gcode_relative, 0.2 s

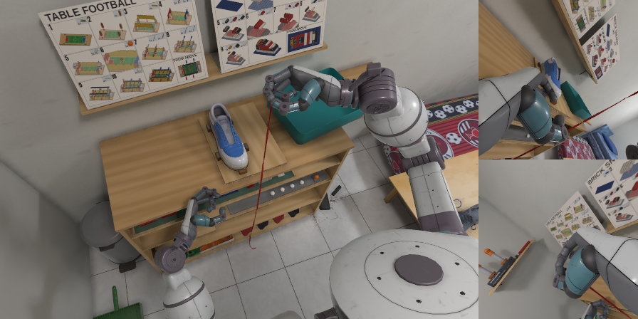R 603 29 1313, -18 97 -18, 98 19 0, 0, tips 24 50 133, 29 64 135, 9 56 78. L 609 160 869, 0 -100 -4, -100 0 0, 21, tips 24 -29 133, 25 -87 135, 9 -54 93. Base. Camera 176 271 1826, 51 -20 -84, -37 -93 0

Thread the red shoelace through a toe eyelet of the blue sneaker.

T1 G91 G1 X-0.7 Y21.3 Z38.0 A0.0 B0.0 C0.0 S0.4
T2 G91 G1 X0.0 Y0.0 Z0.0 A0.0 B0.0 C0.0 S21.3
